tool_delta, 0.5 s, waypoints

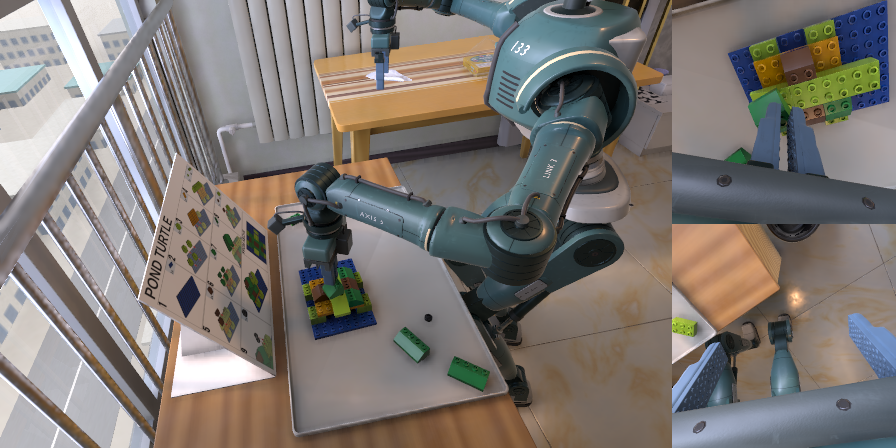R 95 445 1167, 0 100 0, 20 0 98, 110. L -59 587 549, 0 100 0, 28 0 96, 8. Base. Camera 700, -5 64 77, 100 8 0

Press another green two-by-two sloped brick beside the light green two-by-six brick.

R500500500 L552545516500500529492 B500500500
